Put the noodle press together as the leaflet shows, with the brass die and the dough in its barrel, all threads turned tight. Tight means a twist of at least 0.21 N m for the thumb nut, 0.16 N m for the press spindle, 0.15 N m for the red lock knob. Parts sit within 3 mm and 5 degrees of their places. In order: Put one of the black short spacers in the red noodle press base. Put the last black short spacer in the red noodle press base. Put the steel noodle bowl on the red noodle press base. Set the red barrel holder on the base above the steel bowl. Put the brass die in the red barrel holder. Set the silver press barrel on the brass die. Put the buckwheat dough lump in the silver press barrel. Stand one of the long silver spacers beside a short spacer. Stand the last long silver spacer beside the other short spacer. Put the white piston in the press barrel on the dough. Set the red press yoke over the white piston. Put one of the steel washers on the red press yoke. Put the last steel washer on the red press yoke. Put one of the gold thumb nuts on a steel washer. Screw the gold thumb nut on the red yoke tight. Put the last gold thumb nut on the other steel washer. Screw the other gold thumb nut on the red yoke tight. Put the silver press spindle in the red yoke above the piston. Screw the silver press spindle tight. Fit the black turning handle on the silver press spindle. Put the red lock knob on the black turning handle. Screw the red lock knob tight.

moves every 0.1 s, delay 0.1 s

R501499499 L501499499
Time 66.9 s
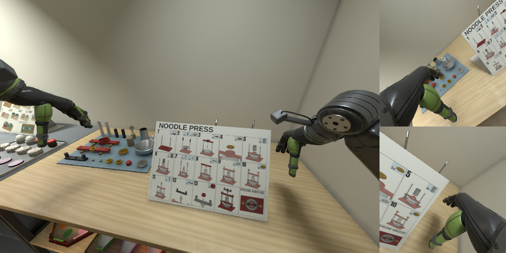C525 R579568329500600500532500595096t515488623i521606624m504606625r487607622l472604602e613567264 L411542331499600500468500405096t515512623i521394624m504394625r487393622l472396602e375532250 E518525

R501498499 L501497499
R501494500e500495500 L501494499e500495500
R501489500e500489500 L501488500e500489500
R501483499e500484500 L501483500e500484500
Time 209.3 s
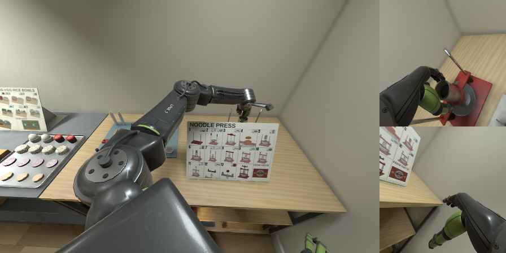C543 R588644253545582535564443551096t515488623i521606624m504606625r487607622l472604602e590606160 L579619395499600501450500413061t515491624i524415625m506415625r490460566l479461560e496555348 E551543

Lt500493500i500506500m500506500
Lt500497500i500502500m500501500
Lt501489499i500505500m500505499r500500499l500500499
Lt500496500i500505500m500505500r499500500l501500500
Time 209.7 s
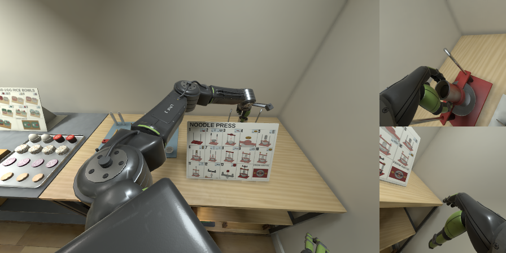C543 R588644253545582535564443551096t515488623i521606624m504606625r487607622l472604602e590606160 L579619395499600501450500413054t515487624i524418625m506418625r490460566l479461560e496555348 E551543

Lt500496500
Lt500502500i500499500m500504500r500500501
Lt500499500i500501500m500501500
Lt500489499i499506500m500505499r500500498l500500499
Lt501479496i499511498m500509497r500500497l500500497
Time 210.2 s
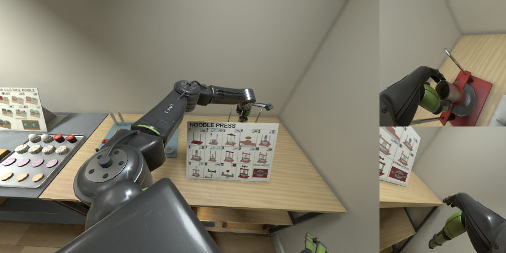C543 R588644253545582535564443551096t515488623i521606624m504606625r487607622l472604602e590606160 L579619395499600501450500413047t515484624i524421625m506423625r490460566l479461559e496555348 E551543

Lt502474494i499513498m500512497r500500497
Li499513498m500512497r500500497l501500497
L500497499t502475494i499515498m500513497r500500497
L500495498r500500497l501499498
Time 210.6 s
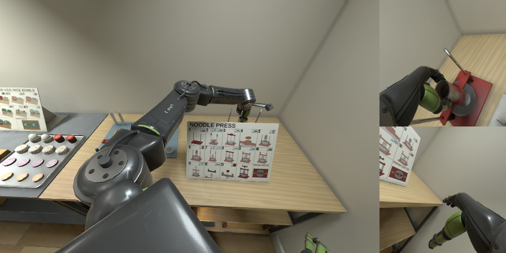C543 R588644253545582535564443551096t515488623i521606624m504606625r487607622l472604602e590606160 L579619395499600501450500413044t515482624i524422625m506423625r490460562l479461556e496555348 E551543

L501495497r500500497l500500498
L502496496
L502497496500500500500t502474494r500499497l500500498
L500497497
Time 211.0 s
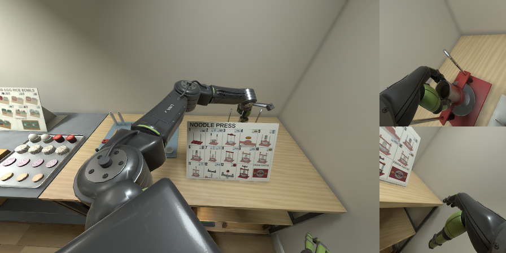C543 R588644253545582535564443551096t515488623i521606624m504606625r487607622l472604602e590606160 L580618394499600501450500413044t515482624i524423626m506424625r490460558l479461553e497554348 E551543

L498497500e503497500
L497498502r499499499l500499499
L498499501
L498500499
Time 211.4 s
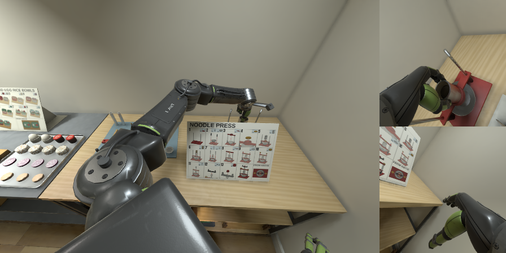C543 R588644253545582535564443551096t515488623i521606624m504606625r487607622l472604602e590606160 L579619395499600501450500413044t515482624i524423626m507424625r490459557l478460552e497554348 E551543

L499499499t503474494r500499499l500499499
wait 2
Lt502480496i498510499m499509498r500499500
Lt501493499i499503499m500503499r500499500
Lt500501500i500499500m500499500r500501500
Lt500503500i501497500m500497500r500501500
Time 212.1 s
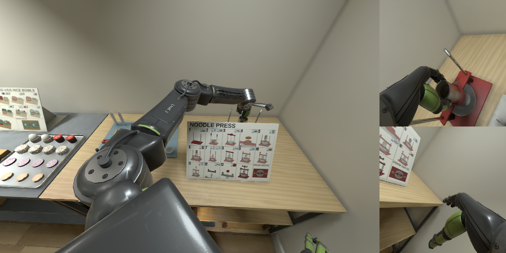C543 R588644253545582535564443551096t515488623i521606624m504606625r487607622l472604602e590606160 L579619395499600501450500413048t515484624i524421625m506422625r490458556l478459551e497554348 E551543

Lt500505500i501495500m500495500
Lt500510500i500491500m500491500r500501504l501502502
Lt500507500i499495500m500494500l501502505
Lt500503500i499499500r500501507l500501504
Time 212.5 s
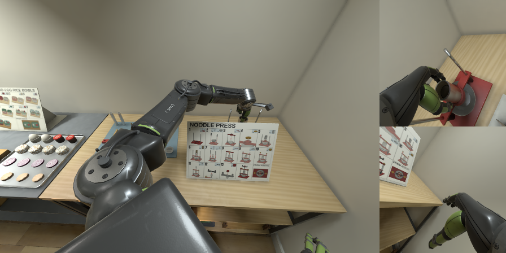C543 R588644253545582535564443551096t515488623i521606624m504606625r487607622l472604602e590606160 L579619395499600501450500413063t515492625i524413626m506415625r490459559l479461553e497554348 E551543

L499498499l500500503
L499490499r500500504
L499480499r500500502l500500502
L499470499r500500502
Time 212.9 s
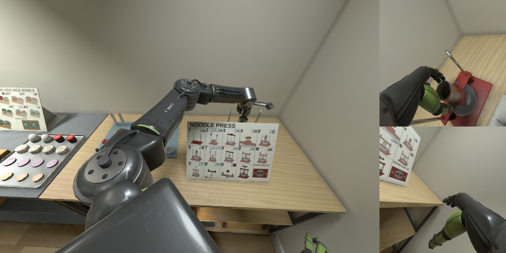C543 R588644253545582535564443551096t515488623i521606624m504606625r487607622l472604602e590606160 L579614395499600501450500413063t515492624i524415626m506414625r490460565l478461557e496552348 E551543

L499464499l500500502
L500463499
L500466499e500484498
L500474499l501500501
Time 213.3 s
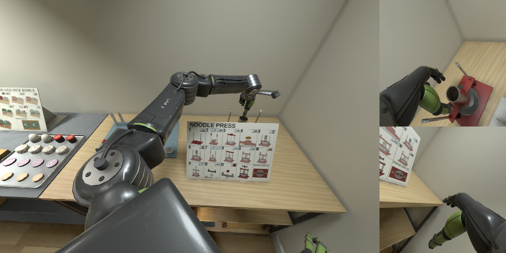C543 R588644253545582535564443551096t515488623i521606624m504606625r487607622l472604602e590606160 L579600395499600501450500413063t515492624i524415626m506414625r490460566l478461558e495546348 E551543

L500482499
L499491499
L499496499
hold
